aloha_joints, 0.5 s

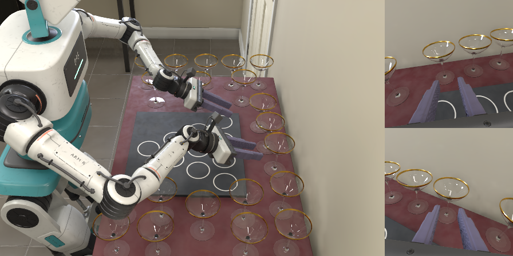R joints 61 25 -84 89 7 -46 -108, 665 -20 112, 83 30 -47, 34 -94 0, 40. L joints 47 50 -77 113 -5 -62 -96, 589 209 99, 88 0 -47, 0 -100 0, 40. Torso joints 332. Base. Camera 488 -993 1041, -2 76 -65, 100 2 0
[0.822, 0.866, -1.341, 1.977, -0.092, -1.088, -1.675, 0.31, 1.068, 0.444, -1.467, 1.555, 0.114, -0.810, -1.893, 0.31, 0.332, 0.000, 0.000, 0.000]

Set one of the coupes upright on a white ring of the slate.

[0.835, 0.870, -1.337, 1.991, -0.072, -1.100, -1.686, 0.31, 1.080, 0.448, -1.464, 1.568, 0.130, -0.822, -1.901, 0.31, 0.306, 0.000, 0.000, 0.000]
